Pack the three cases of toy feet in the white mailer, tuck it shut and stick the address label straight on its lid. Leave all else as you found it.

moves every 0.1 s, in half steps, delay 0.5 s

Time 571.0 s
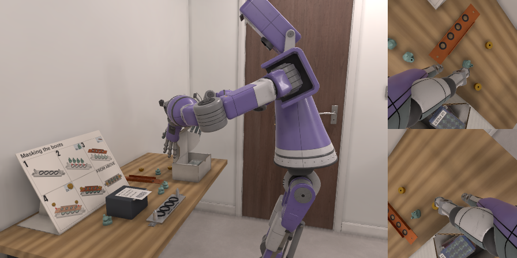C511 R498570626472531409478590537049t569587587i534646593m506657598r477645597e594540660 L481570576532532589541411517049t569412586i534354593m506343598r477352594e514531471

hold
hold
R500502500 L498502500
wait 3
R497500486502504500500 L504500509500498500500
R495500475503508497500 L510500518500496500500
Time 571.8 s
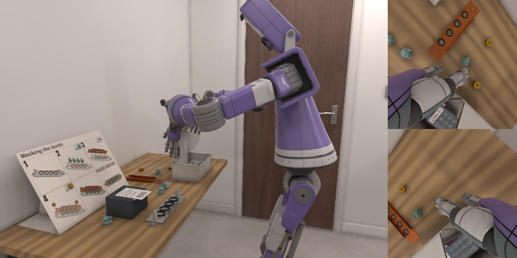C511 R497570623471532410478590538049t569587587i534646593m506657598r477645597e592541659 L482570579532533589541411518049t569412586i534354593m506343598r477352594e513532474

R497502468503512497500 L513500524496490501500
R497502468505518497500r500503496 L516502525492484502500r500499499
R495504468507520494500r500503496 L518504527492482500500
R493504469507520494500r500502497e489498498 L516504527492480500500r500499499e491494524
R492504471505520495500r499501497 L512504528492480500500
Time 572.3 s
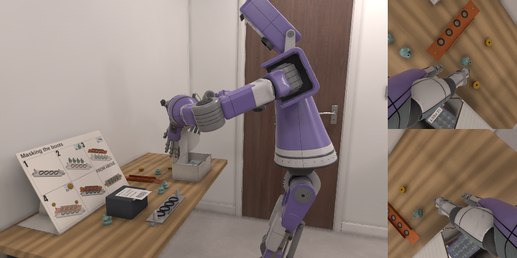C511 R497570621470533410479589540049t569587587i534646593m506657598r477646597e592541659 L483570580531533589540410519049t569412586i534354593m506343598r477352594e512532475

R488504472505520495500 L509504531492480500500r499500500
R486504472505518493500 L507504531491482498500r499502502
R484504473505516493500 L504504530493484497500
R488502482503510497500r499502496 L502502518496488499500r499503503
R497500495500504500500r499502496 Lr499502503
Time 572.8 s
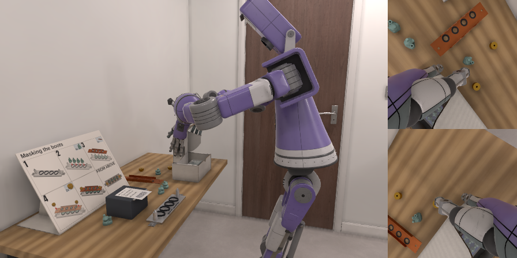C511 R495571613457539419490587548049t569587587i534646593m506657598r478648594e591542658 L486571587517539590537412531049t569412586i534354593m506343598r478350591e511531480

Rr499502496 Lr500503504
Ri500501499r499502495
Ri500499500r499502495 Lr500502503
Rr499502494
Rr499503494
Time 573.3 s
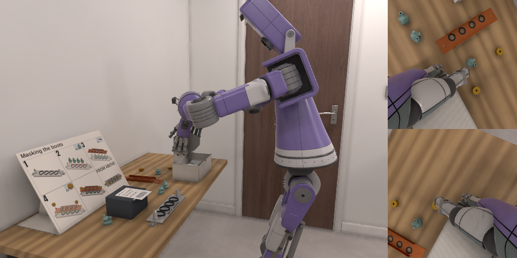C511 R492572608448545427501585552049t569587587i534646593m506657598r477648594e585543656 L486572593505545589531414541049t569412586i534354593m506343597r477351592e508532489

Rr499501495
Ri500501499r499502495 L500500502r500501501
Rr500497506 Li500501501
Ri500501498r501496509
Ri500501498m499499502r501496507
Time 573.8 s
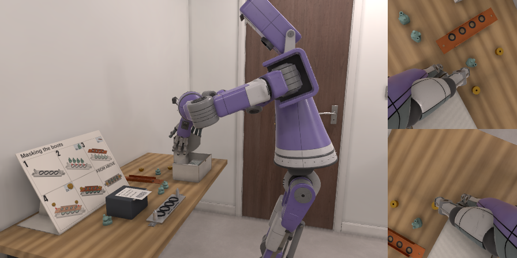C511 R492572608448545427501586552049t569587587i534645594m506657597r477650589e586543656 L487572593505545589531414541049t569412586i534353592m506343598r477352594e508532489

Ri500502497m499499502r501497505
Rr501499502 Li500502502
Rm501500500
Ri500501499 Li500502502
Ri500502498m500501499 Lr500501501
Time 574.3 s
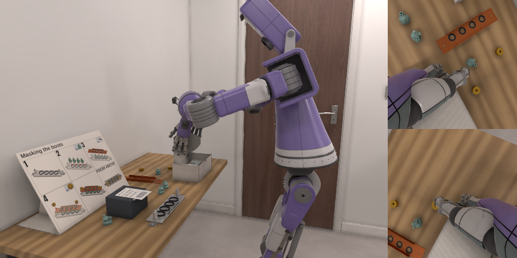C511 R492572608448545427501586552049t569587587i535645594m506657597r476649591e586543656 L487572594505545589531414541049t569412586i534353592m506343597r477352593e508532489

R500502500i499500500r500499501 Li500501502
R515508495504500511500 L517508494504500511500i500501503
R534514487510500527500m500499500 L536516488510500527500e522540467
R545520482512500536500i500501499 L548520484513500534500e537568463
R547522482512500538500 L548522484514500536500e550582465
R543524483514498536500m500501499 L542526487514502536500e557582469
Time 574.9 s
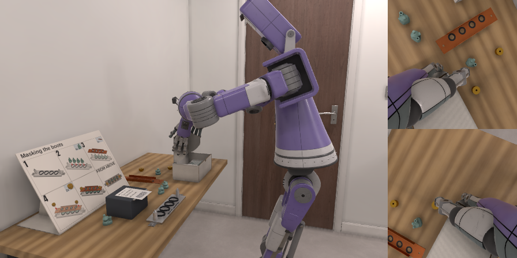C511 R492572608448545427501586552050t569587587i535647592m506657597r477649592e586543656 L487572594505545589531414541049t569412586i535354593m506343598r477352593e508532489

R539530483515494534500r499503495 L540530487510504537500i498500501e564578472
R538532488521494524500m500501498 L538532486499506533500i498500500e557566482
R535534493525496513500m500502497r499502496 L534534485489506527500i498499499r500501502e548550494
R532534495531496500500m500502498r499502496 L529534484478502521500t499500501i500499498e538542506
R532534497535498491500t498501499r499503495 L526536480467500517500r499501501e535540519
